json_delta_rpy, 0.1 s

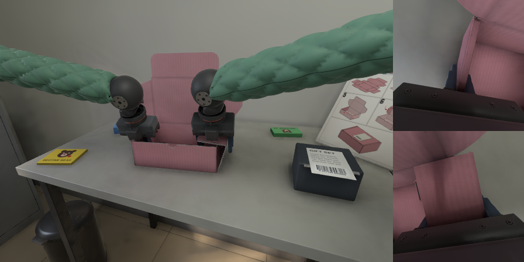R 766 -108 35, 38 0 -92, 7 -100 3, 75. L 746 115 18, 35 3 -94, 8 -100 0, 9. Base. Camera 225 -213 321, 88 27 -39, 28 -96 -3

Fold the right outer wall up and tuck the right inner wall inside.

{"right": {"position": {"x": 0.1, "y": -2.1, "z": 0.6}, "rotation": {"roll": 0.0, "pitch": 0.2, "yaw": 0.2}, "grip": 0.60}, "left": {"grip": 0.06}, "base": {"forward": 0.0, "left": 0.1, "turn_left": 0.0}}
